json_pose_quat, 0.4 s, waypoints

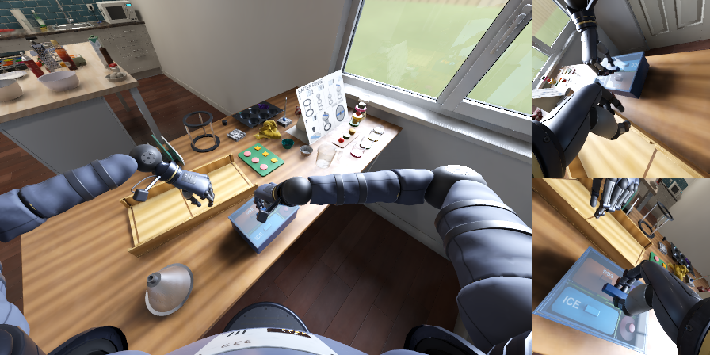R 458 6 94, 1 1 -100, 73 68 1, 11, tips 15 32 124, 24 58 125, 7 58 125, -10 43 56, -22 42 51. L 459 211 125, 0 0 -100, 0 100 0, 10, tips 15 -29 124, 15 -65 125, 7 -43 74, -10 -40 66, -21 -39 59. Base. Head 0 49. Camera 128 0 637, 66 0 -75, 0 -100 0
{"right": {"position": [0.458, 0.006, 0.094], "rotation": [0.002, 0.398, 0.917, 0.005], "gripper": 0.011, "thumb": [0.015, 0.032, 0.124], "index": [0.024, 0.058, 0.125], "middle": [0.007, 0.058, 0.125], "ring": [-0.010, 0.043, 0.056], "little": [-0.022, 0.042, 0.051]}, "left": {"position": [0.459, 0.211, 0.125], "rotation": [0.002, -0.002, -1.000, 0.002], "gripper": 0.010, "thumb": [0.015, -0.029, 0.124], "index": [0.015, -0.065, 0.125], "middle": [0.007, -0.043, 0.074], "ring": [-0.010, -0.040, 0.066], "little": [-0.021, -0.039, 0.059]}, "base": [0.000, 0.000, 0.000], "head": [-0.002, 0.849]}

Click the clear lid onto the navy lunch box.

{"right": {"position": [0.459, 0.005, 0.097], "rotation": [0.002, 0.399, 0.917, 0.005], "gripper": 0.000, "thumb": [0.018, 0.053, 0.117], "index": [0.023, 0.048, 0.122], "middle": [0.006, 0.051, 0.121], "little": [-0.022, 0.042, 0.050]}, "left": {"gripper": 0.011, "index": [0.014, -0.065, 0.125], "ring": [-0.010, -0.040, 0.065], "little": [-0.021, -0.040, 0.059]}}
